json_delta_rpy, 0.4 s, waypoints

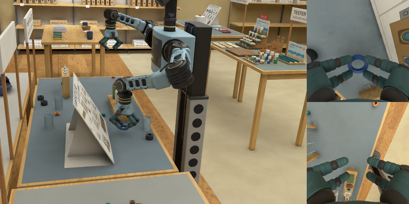R 300 -405 250, 0 0 -100, -98 -21 0, 34, tips 19 -25 110, 19 25 110, -19 25 110, -19 -25 109. L 328 272 26, 0 0 -100, 87 -49 0, 20, tips 19 19 109, 19 -18 109, -19 -18 109, -19 19 109. Base. Camera 593 1729 728, -25 -90 -35, -97 25 5

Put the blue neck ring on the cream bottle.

{"right": {"position": {"x": -0.2, "y": -0.1, "z": 0.1}, "thumb": {"thumb_x": 0.0, "thumb_y": -0.1, "thumb_z": 0.1}, "index": {"index_x": 0.0, "index_y": 0.1, "index_z": 0.3}, "middle": {"middle_x": 0.0, "middle_y": 0.3, "middle_z": 0.1}, "ring": {"ring_x": 0.0, "ring_y": -0.2, "ring_z": 0.1}}, "left": {"position": {"x": -3.5, "y": -54.3, "z": 136.7}, "rotation": {"roll": 0.1, "pitch": 0.2, "yaw": -0.1}, "grip": 0.05, "thumb": {"thumb_x": 0.0, "thumb_y": -2.9, "thumb_z": -1.4}, "index": {"index_x": 0.0, "index_y": 4.5, "index_z": -2.3}, "middle": {"middle_x": 0.0, "middle_y": 4.6, "middle_z": -2.2}, "ring": {"ring_x": 0.0, "ring_y": -4.0, "ring_z": -2.1}}, "base": {"forward": 0.0, "left": -0.1, "turn_left": 0.0}}
